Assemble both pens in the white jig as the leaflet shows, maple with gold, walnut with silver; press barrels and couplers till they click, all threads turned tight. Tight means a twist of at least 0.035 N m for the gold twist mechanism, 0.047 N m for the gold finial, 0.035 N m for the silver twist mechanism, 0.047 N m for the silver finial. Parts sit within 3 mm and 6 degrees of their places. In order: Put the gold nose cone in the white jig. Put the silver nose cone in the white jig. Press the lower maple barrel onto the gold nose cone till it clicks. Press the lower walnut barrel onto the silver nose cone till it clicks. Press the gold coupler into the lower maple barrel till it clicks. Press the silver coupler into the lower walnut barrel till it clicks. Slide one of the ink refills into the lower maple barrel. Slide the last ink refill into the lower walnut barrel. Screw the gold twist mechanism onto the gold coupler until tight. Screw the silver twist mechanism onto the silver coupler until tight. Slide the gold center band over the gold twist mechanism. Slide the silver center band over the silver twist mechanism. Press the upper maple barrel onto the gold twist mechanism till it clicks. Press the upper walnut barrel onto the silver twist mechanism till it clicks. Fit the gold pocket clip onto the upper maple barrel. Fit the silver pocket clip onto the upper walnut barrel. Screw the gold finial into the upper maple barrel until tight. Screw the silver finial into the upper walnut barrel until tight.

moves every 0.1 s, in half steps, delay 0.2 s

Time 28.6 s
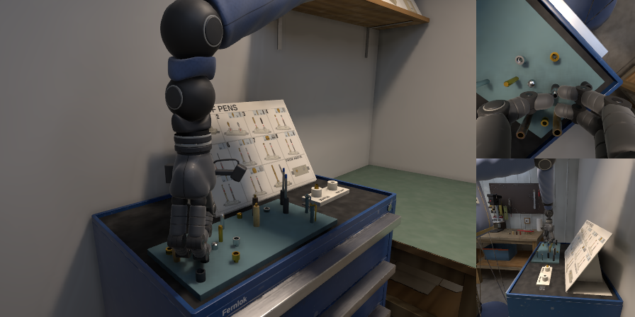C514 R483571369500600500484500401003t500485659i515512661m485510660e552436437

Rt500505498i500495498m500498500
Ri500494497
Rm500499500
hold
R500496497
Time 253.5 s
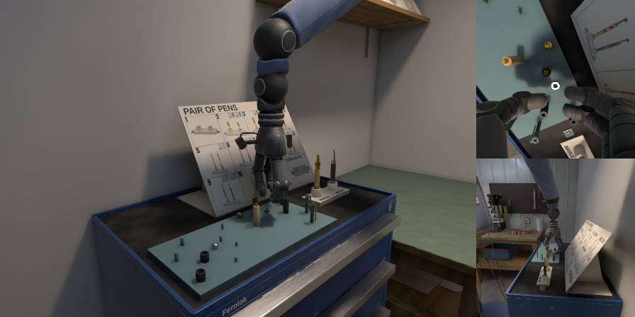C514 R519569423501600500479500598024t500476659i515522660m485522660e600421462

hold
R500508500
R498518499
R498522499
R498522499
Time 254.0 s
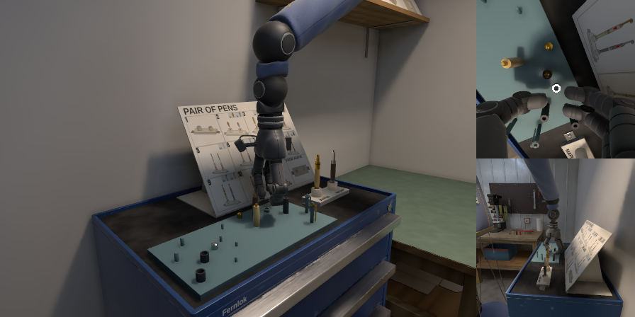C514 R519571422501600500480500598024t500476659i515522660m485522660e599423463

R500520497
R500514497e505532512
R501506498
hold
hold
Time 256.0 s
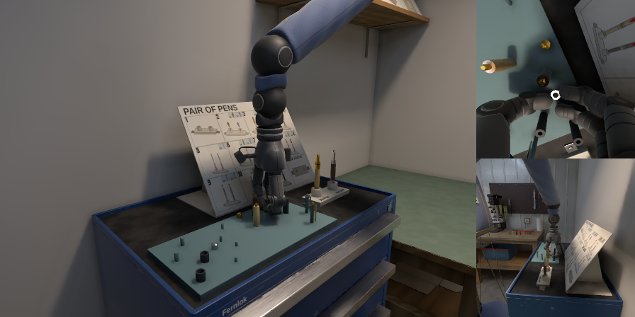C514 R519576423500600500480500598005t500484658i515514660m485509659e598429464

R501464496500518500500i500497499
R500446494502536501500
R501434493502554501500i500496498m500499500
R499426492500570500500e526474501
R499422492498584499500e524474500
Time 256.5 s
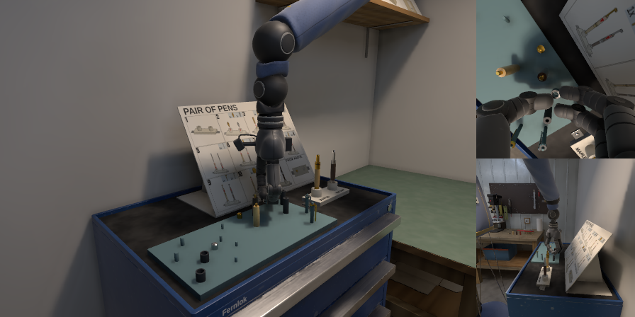C514 R519566422500600501506499600004t500485658i515514661m485508659e603424465

R501426493500590500500e523480501
R501432496500590500500e524484502
R512442505498590499500e532492506
R524452515500590500500e542496510
R533464520500590500500e548502512
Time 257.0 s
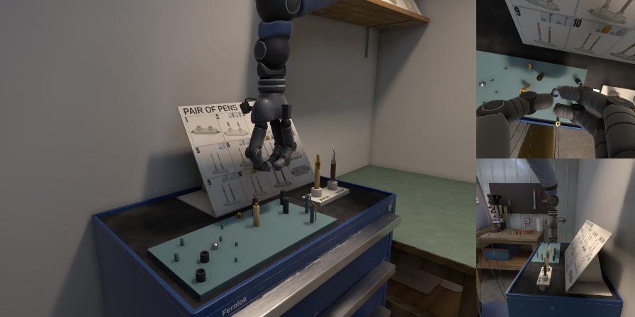C514 R520547422500600500579500561004t500485659i515514660m485508659e611418465

R536472526498590499500e551508515
R536478529500590500500e551514515
R538484530501590498500e551516515
R539488531501590498500e551518515
R538490533500590500500e551516512
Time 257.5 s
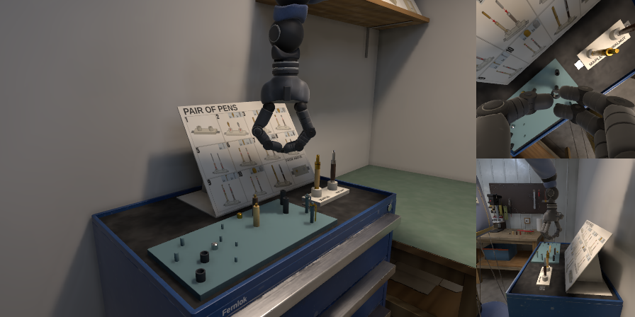C514 R530540430500600500598500478004t500485659i515514660m485508659e626419469

R539492534500590500500e552516510
R542492537500590500500e554492502
R545492539500590500500e558488500
R547490540501588498500e559506506
R551490544501590498500e564522508
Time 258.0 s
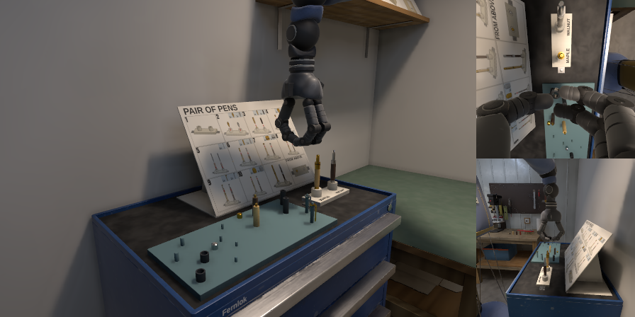C514 R541538441499600500546500411004t500485659i515514660m485508659e641419470

R555490547500590500500e571524506
R561494552500586500500e578526504
R563498552501578498500e577528503
R560506544501554498500e565530501
R548510533501530498500e552524500
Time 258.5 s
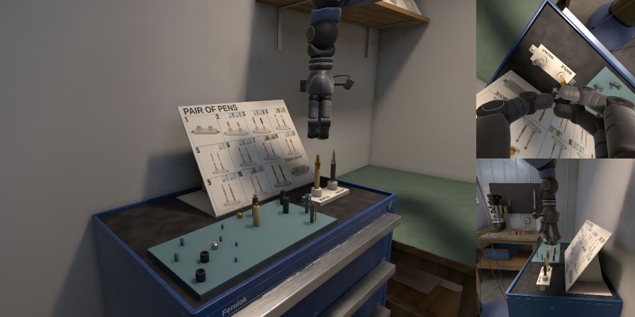C514 R557537456499600500465500406004t500485659i515514660m485508659e662426472

R530516520501514498500
R515518510
R506512502
hold
hold
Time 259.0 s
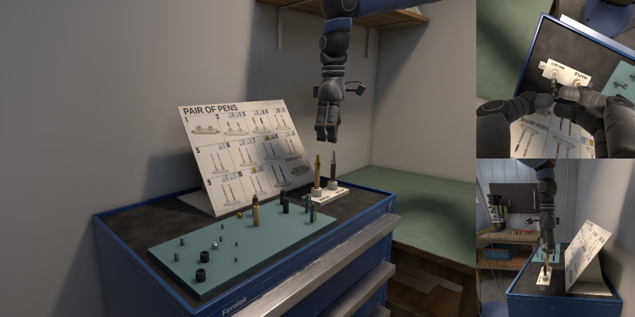C514 R565541462500600500452500412004t500485659i515514660m485508659e669430472

hold
hold
hold
R501502496
R503506497
R503508497
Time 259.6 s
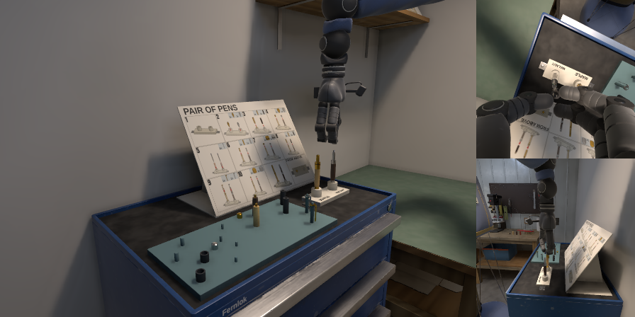C514 R565541462500600500452501412004t500485659i515514660m485508659e669430472

R503506497
R504506498
R504508498
R503508497
R500506497
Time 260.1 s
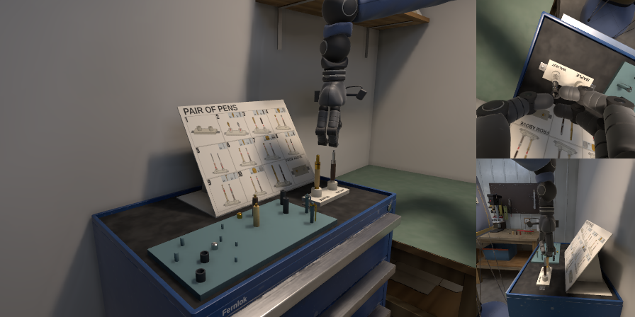C514 R566544462500600500452500412004t500485659i515514660m485508659e670431472

R500504497
hold
R501500496
hold
hold
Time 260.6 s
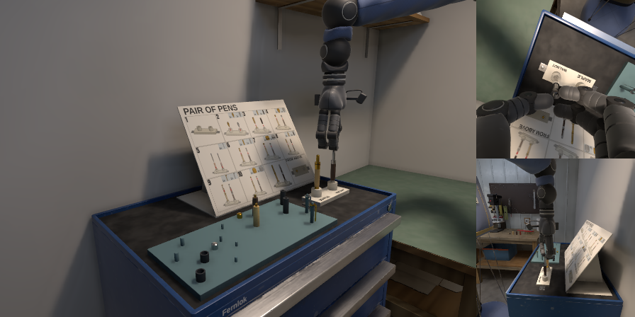C514 R566546462500600500452501412004t500485659i515514660m485508659e670432472

R500500497
hold
hold
R501498496
R501500496
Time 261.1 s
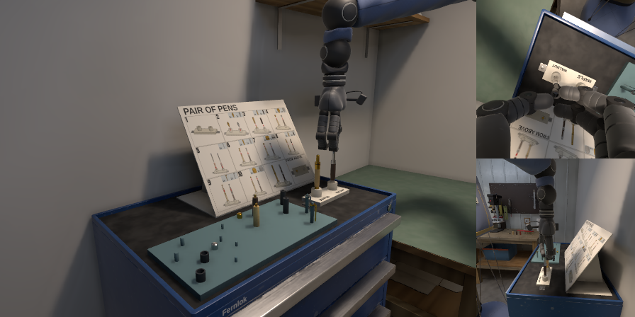C514 R566547462500600500452501412004t500485659i515514660m485508659e670433473

R501502496
R500506497
R500508497
R500508497
R500496497
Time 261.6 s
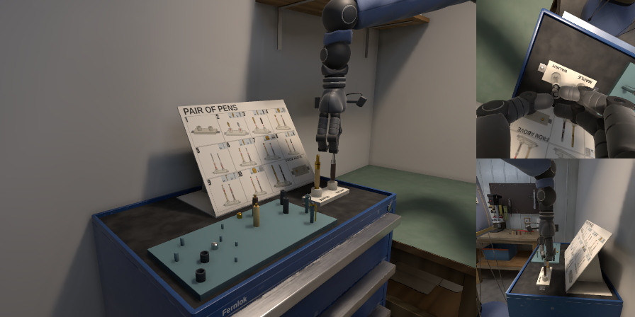C514 R566549462500600500452501412004t500485658i515514660m485508659e669434473

hold
hold
R501496496
hold
hold
hold
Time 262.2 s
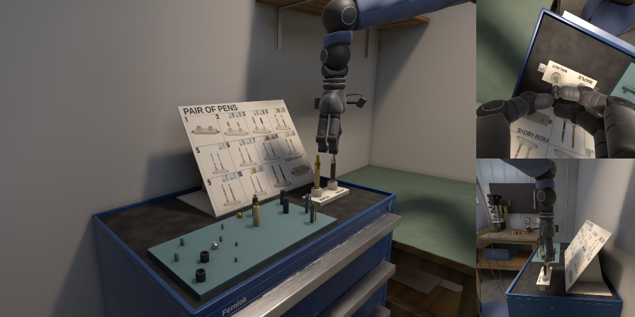C514 R566549462500600500452501412004t500485659i515514660m485508659e669434473

R500500497
R500504497
R501506496
R501508496
R501510496
R501510496
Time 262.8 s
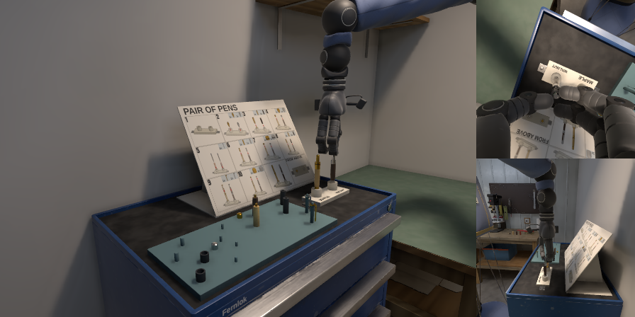C514 R566550462500600500452501412004t500485659i515514660m485508659e669435473

R501508496
R501506496
R500504497
R500502497
R501496496i500495498
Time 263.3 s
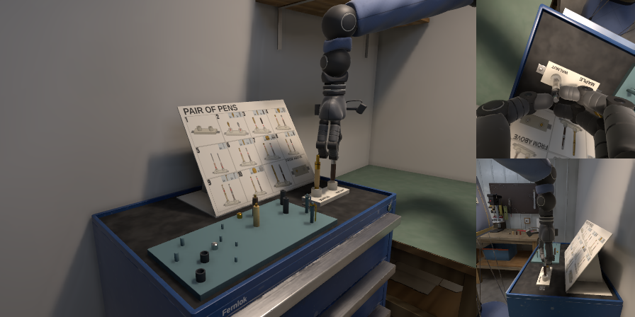C514 R566553462500600500452501412004t500485658i515514660m485508659e669436473

hold
hold
hold
hold
hold
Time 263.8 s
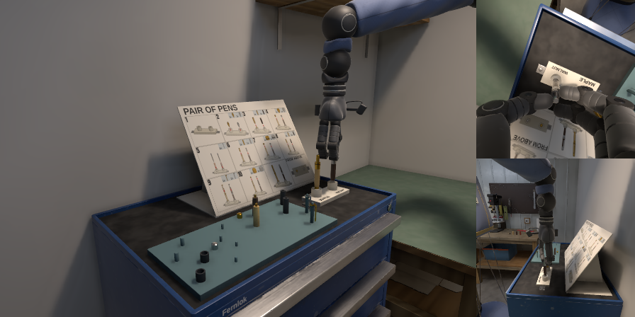C514 R566553462500600500452501412004t500485659i515514660m485508659e669436473

R497484497
R494472498
R491462498
R491462498
R493468496
R495476496
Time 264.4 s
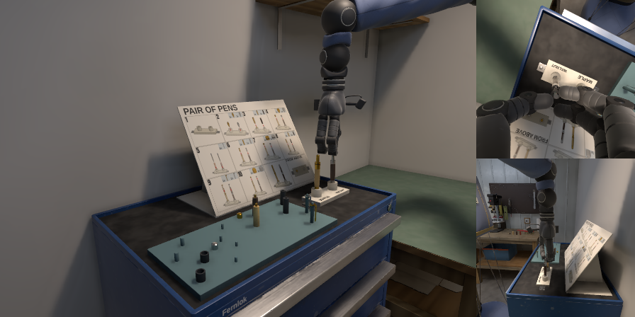C514 R565548462500600501453500412004t500485659i515514660m485508659e669434473

R497484497
hold
hold
hold
R503498497
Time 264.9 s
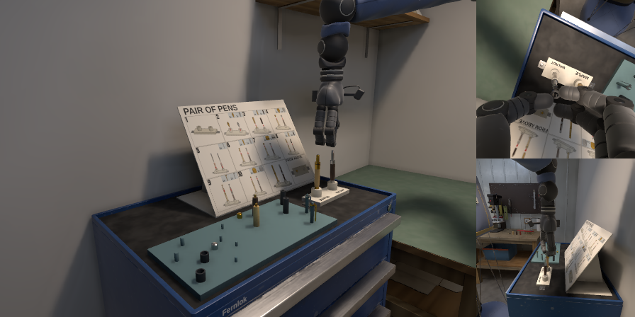C514 R564544462500600500453500412004t500485659i515514660m485508659e668432473

R503502497
R503506497
R504506495
R504504495
R503504497
R500504497
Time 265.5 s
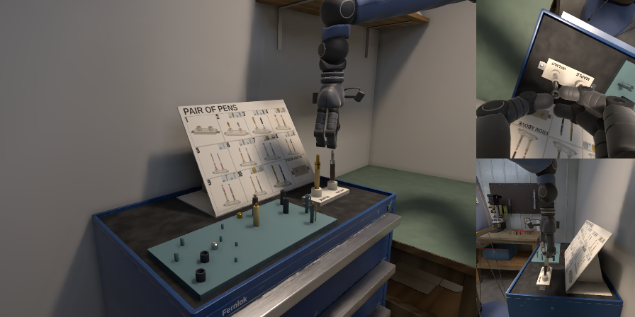C514 R565545462500600500452501412004t500485659i515514660m485508659e669433473

hold
R501498496
R501498496
R501500496
R500500497
hold
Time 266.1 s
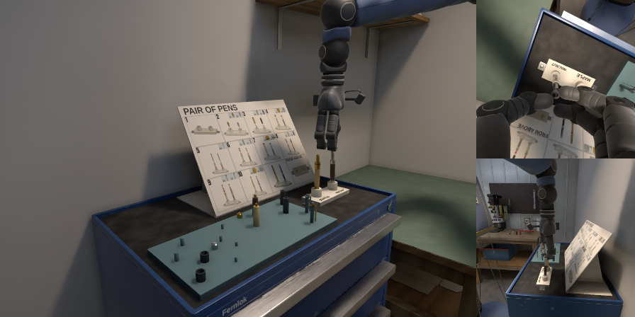C514 R565547462500600500452501412004t500485659i515514660m485508659e669434473

R500498497
R501500496e506498500
hold
R501500496500500500500
R500504497
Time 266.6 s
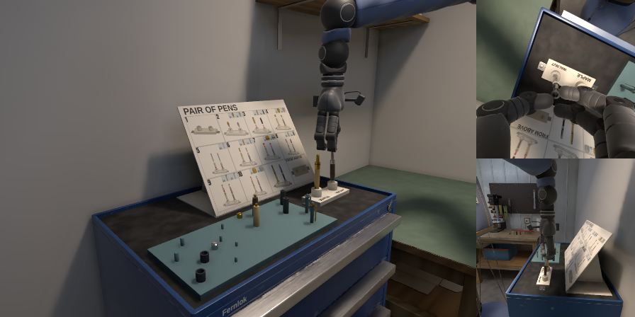C514 R565548462500600500452500412004t500485659i515514660m485508659e669433473

R501508498
R503508497
R504508495
R503508497
R503508497
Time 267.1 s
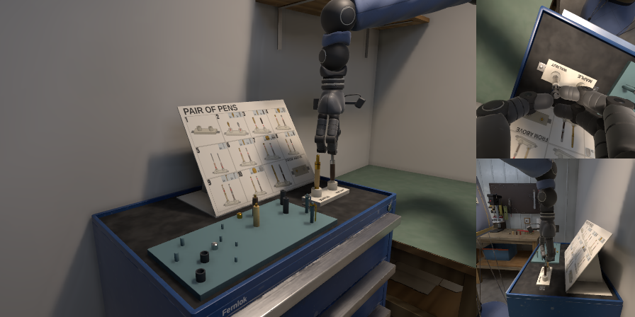C514 R565550462500600500452500412004t500485659i515514661m485508659e669435473

R503508497
R501508496
R501508496
R501506496
R503504497
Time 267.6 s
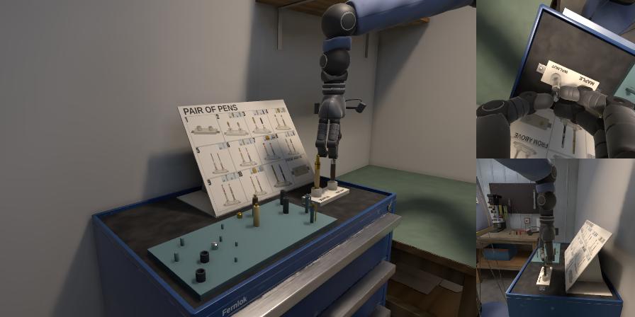C514 R566553462500600500452500412004t500485659i515514660m485508659e669436473

R501496496
hold
R500496497
hold
hold
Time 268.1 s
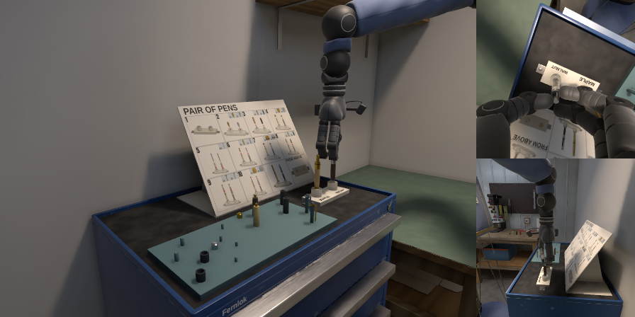C514 R566553462500600500452500412004t500485659i515514661m485508659e669437473

hold
Rt500502500i500497499
Rt500501500i500499500
Rt500499500i500501500m500501500
Rt500497500i500503500m500503500
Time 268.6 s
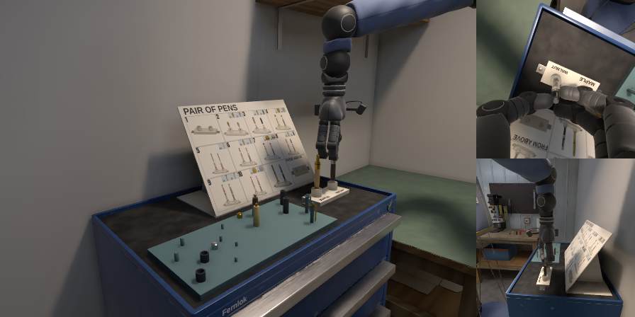C514 R566553462500600500452500412004t500485659i515514661m485508659e669437473

Rt500495500i500504500m500505500
Ri500504500
Rt500499500i500501500m500506501
R501496496m500505501
R501490496t500496500i500504500m500509501
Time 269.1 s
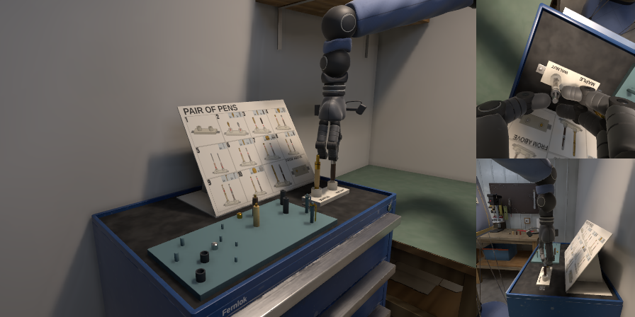C514 R566553462500600500452500412013t500480659i515518661m485513659e669437473

R501478496i500504499
R498462496t500496500
R495446493500502500500
R486444483500504500500
R463458460500506500500e463462497
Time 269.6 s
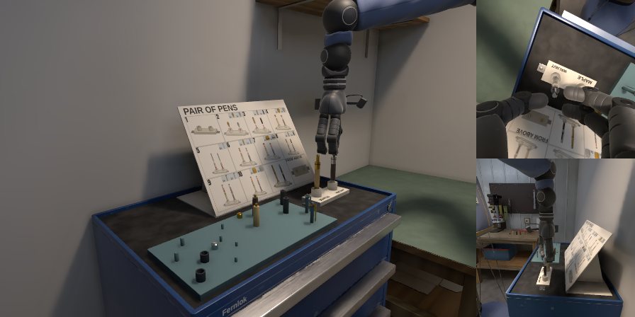C514 R566546462500600500452500412022t500477659i515522660m485521660e670434473

R443474443500508500500e429444494
R433494434498510499500e416458496
R431510430500512500500e411484499
R434518430500514500500e414498502
R434520430499514502500e413504499
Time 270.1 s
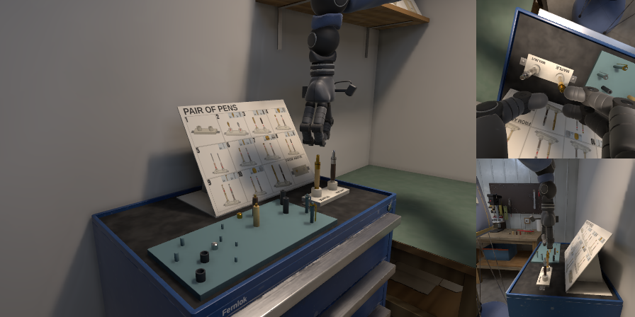C514 R551542447501600501445501417023t500477659i515522660m485522660e651423472

R434522430499514502500e410508497
R431520430499516502500e410510494
R431520430499516502500e410510491
R432522428499514502500e408516487
R431520430500512503500e412516485
